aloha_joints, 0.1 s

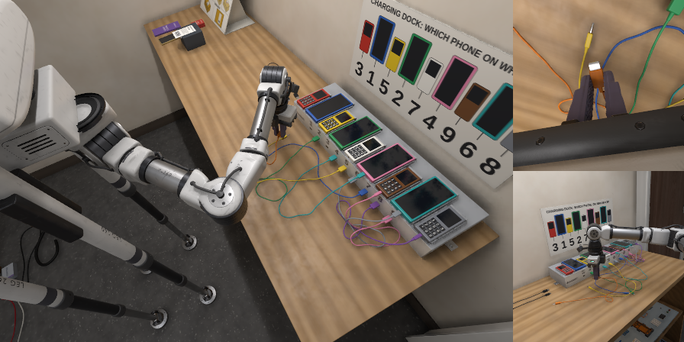R joints 60 83 -83 110 85 -97 15, 717 -39 74, 3 2 -100, 56 -83 0, 15. Torso joints 607. Base. Camera 458 -583 737, 15 55 -82, 89 -44 -13
[1.041, 1.441, -1.453, 1.913, 1.479, -1.689, 0.259, 0.13, 0.607, 0.000, 0.000, 0.000]

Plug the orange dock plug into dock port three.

[1.086, 1.437, -1.450, 1.780, 1.440, -1.679, 0.463, 0.06, 0.607, 0.000, 0.000, 0.000]
